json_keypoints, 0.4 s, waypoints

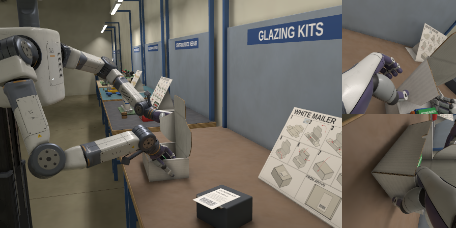R 544 -49 25, 61 2 -79, -14 99 -8, 4, tips 15 36 124, 21 54 125, 5 55 124, -12 54 121, -27 53 109. L 561 212 148, 16 -90 -41, -99 -17 -3, 43, tips 15 -18 125, 21 -76 125, 4 -75 125, -12 -76 122, -27 -78 109. Base. Camera 523 -1240 480, 2 98 -18, 100 -3 -3
{"right": {"points": [470.7, -51.5, 120.2, 545.5, -60.9, 26.1, 542.2, -37.5, 24.1], "thumb": [14.6, 35.7, 123.8], "index": [21.3, 54.2, 124.5], "middle": [4.5, 54.6, 123.9], "ring": [-12.2, 54.2, 121.2], "little": [-27.2, 52.7, 108.7]}, "left": {"points": [541.2, 319.8, 196.5, 529.8, 206.8, 146.7, 591.6, 217.2, 148.5], "thumb": [15.1, -17.7, 124.7], "index": [21.1, -75.6, 125.5], "middle": [4.2, -75.4, 125.4], "ring": [-12.2, -75.8, 121.8], "little": [-27.4, -78.1, 109.3]}, "base": [0.0, 0.0, 0.000]}

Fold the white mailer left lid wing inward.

{"right": {"points": [471.1, -50.1, 110.8, 544.2, -57.8, 15.4, 541.3, -37.7, 13.7], "thumb": [18.4, 62.1, 112.0], "index": [20.0, 41.1, 119.3], "middle": [4.7, 49.7, 121.6], "ring": [-12.0, 52.4, 120.5], "little": [-27.0, 52.8, 108.4]}, "left": {"points": [476.6, 330.2, 214.4, 461.2, 222.7, 154.4, 523.2, 229.0, 159.8], "thumb": [15.0, -17.5, 124.7], "index": [21.0, -75.4, 125.2], "middle": [4.0, -75.1, 125.6], "little": [-27.2, -77.8, 109.3]}, "base": [0.0, -0.1, 0.000]}
